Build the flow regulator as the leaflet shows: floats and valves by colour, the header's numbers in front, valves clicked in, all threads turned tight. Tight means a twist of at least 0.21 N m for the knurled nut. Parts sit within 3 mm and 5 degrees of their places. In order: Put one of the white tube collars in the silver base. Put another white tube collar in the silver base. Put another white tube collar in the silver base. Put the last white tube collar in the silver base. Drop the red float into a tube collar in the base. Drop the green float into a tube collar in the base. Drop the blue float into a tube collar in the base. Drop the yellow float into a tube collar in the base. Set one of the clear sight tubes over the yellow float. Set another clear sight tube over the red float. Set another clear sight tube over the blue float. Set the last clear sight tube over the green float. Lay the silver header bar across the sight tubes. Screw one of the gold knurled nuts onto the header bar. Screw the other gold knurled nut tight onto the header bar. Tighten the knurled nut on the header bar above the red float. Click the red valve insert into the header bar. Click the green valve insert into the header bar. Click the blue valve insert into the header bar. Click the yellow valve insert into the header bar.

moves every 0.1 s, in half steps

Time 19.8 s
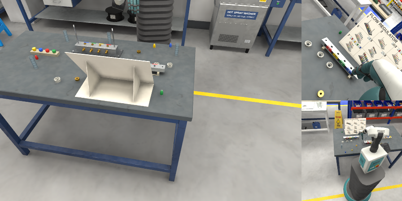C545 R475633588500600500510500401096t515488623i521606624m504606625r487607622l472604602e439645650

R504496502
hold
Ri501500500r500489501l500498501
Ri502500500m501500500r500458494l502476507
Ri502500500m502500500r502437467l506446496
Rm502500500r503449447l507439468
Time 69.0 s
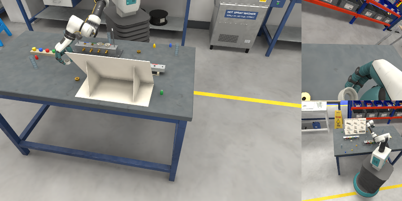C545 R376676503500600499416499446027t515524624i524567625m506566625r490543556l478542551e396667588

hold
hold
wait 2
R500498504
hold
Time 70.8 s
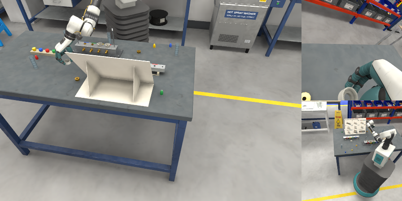C545 R376676502500600499416499446027t515524624i524567625m506566625r490543556l478542551e397654594

Re506460510
Re506460510
Re507458508
Re507458508
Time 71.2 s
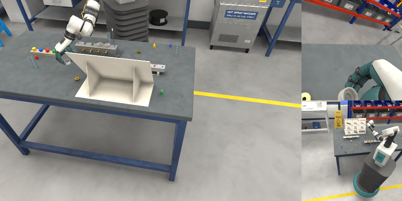C545 R376676502500600499416500446027t515524624i524567625m506566625r490543556l478542551e398646596

Re508456507
Re509456505
Re510454503
Re510456503
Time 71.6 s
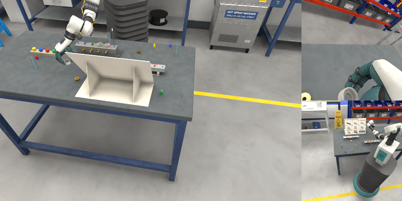C545 R376676502500600499416500446027t515524624i524567625m506566625r490543556l478542551e399638598

Re509460500
R502496505e509466500
R503494504e508470498
Re506474497
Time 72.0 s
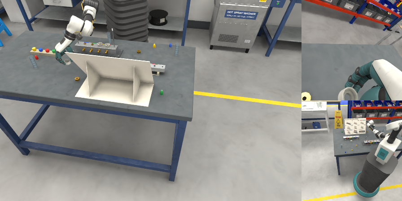C545 R376677502500600499416500446027t515524624i524567625m506566625r490543556l478542551e401631598

hold
Re504484497
R500494504
hold
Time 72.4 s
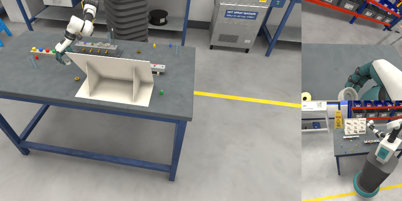C545 R376677502500600499416500446027t515524624i524567625m506566625r490543556l478542551e401628598

R500494504
hold
hold
hold
